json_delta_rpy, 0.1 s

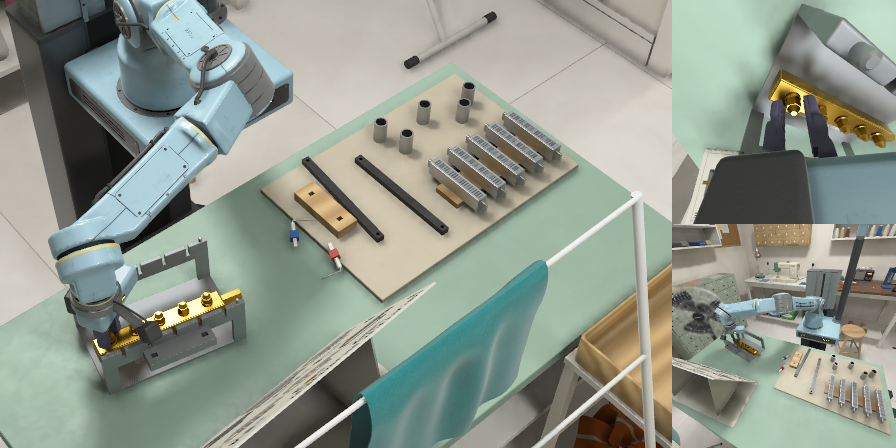R 518 -414 50, 0 0 -100, -49 87 0, 20. Camera 1408 -803 1369, -48 45 -75, 66 75 3

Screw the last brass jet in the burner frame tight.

{"arm": {"position": {"x": 1.5, "y": 1.4, "z": 0.2}, "rotation": {"roll": 0.0, "pitch": -0.1, "yaw": 12.8}}}
